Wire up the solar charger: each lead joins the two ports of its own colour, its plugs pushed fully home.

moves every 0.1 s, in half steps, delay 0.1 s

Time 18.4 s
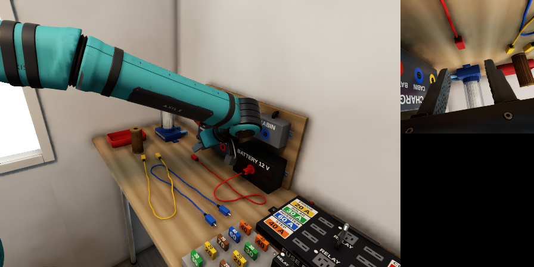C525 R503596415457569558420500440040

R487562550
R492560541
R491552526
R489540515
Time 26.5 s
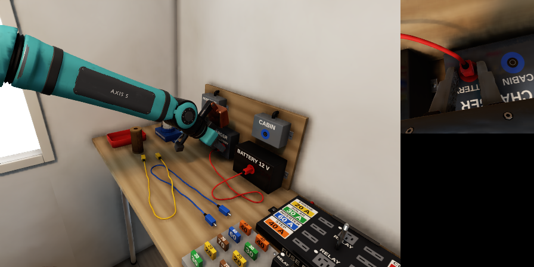C525 R522602426558569542441500581026

R474482481500480500500
R462476474500470500500
R455474470500462500503
R448472471500456500500
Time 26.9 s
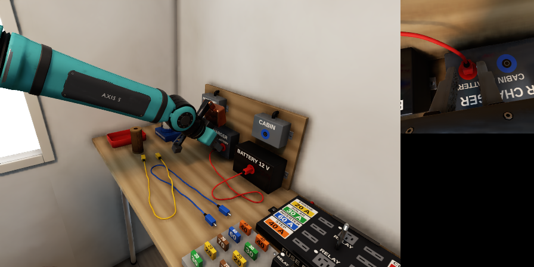C525 R518600424553570548433500574026

R446474473501452499500
R443474476501450499503
R443480479503448500507
R441482482501448502500
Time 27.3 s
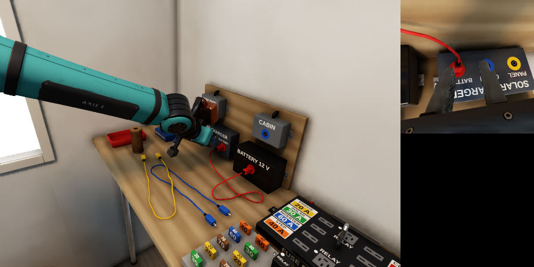C525 R509596419539569560416500554036

R441488484500448500504
R442490487500450500500
R443494489500450500506
R444496491500450500500
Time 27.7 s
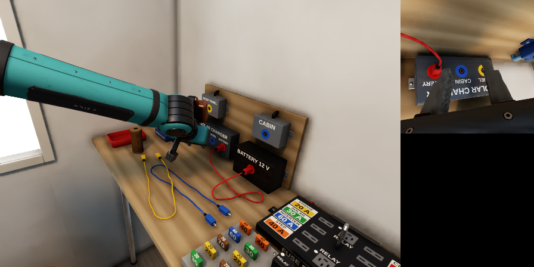C525 R500594417520569569404500528046

R445498494500448500506
R442500494500448500500
R443502496500448502505
R444504496500450502500
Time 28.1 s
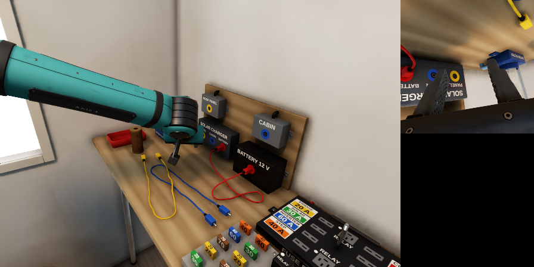C525 R491594416501569572400501500057

R444504496500450502506
R444504496500450500500
R444502496500450500505
R445502497500450500500
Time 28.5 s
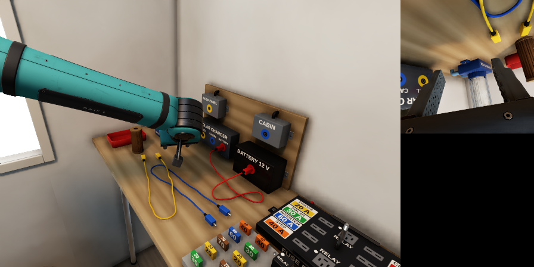C525 R482595415480569570404500473068

R451502497499454502500
R460502497499464502500
R470500497499474502500
R481498497
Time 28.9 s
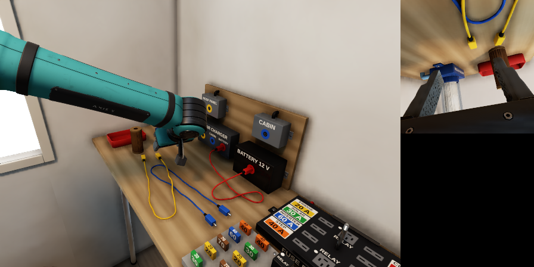C525 R475596415464569563413500450068

R489498498500492500503
hold
hold
hold
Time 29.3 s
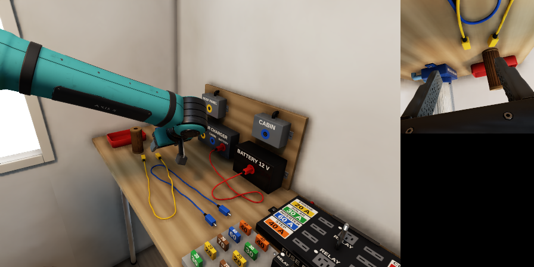C525 R473596415461569561416500446071

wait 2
R491510511498500499480
R481524526498502499460
R469544544498502499460
R462558552
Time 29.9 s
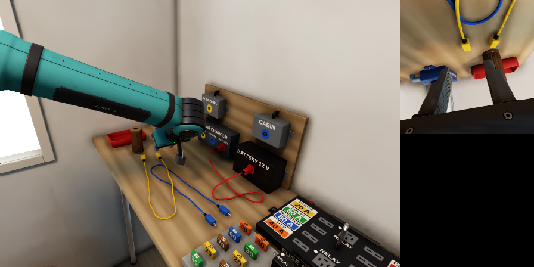C525 R472598417462570561415500447032

R466562547500502500500
R475558536
R483548523
R490538513
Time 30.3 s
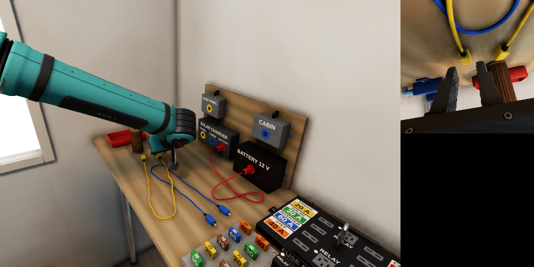C525 R467608425462570561415500447025

hold
R496510502
hold
hold
